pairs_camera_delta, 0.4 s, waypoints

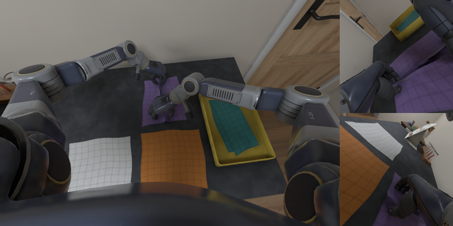R -31 15 699, -1 43 90, -99 12 -7, 53, tips 15 13 124, 21 80 125, 4 82 125, -13 79 122, -28 81 109. L -55 -155 782, 1 43 90, -99 14 -6, 11, tips 15 -35 124, 21 -61 125, 4 -62 125, -13 -57 122, -28 -58 110. Base. Head 6 64. Camera 652, 0 -43 -90

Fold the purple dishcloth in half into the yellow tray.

R: position x=+0 y=+1 z=+0 rotation rx=-0.1 ry=+0.0 rz=+0.1 grip=-15 thumb thumb_x=+1 thumb_y=+13 thumb_z=-1 index index_x=+0 index_y=-7 index_z=+0 middle middle_x=+0 middle_y=-4 middle_z=+0 ring ring_x=+0 ring_y=-4 ring_z=+0 little little_x=+0 little_y=-4 little_z=+0 | L: position x=-2 y=+2 z=+2 rotation rx=-0.1 ry=-0.2 rz=+0.0 grip=+2 thumb thumb_x=+0 thumb_y=+1 thumb_z=+1 index index_x=+0 index_y=-1 index_z=+0 middle middle_x=+0 middle_y=+0 middle_z=+1 ring ring_x=+0 ring_y=+0 ring_z=+0 little little_x=+0 little_y=+0 little_z=+0 | base forward=+0 left=+0 turn_left=+0.0 | head pan=+0.0 tilt=-0.1
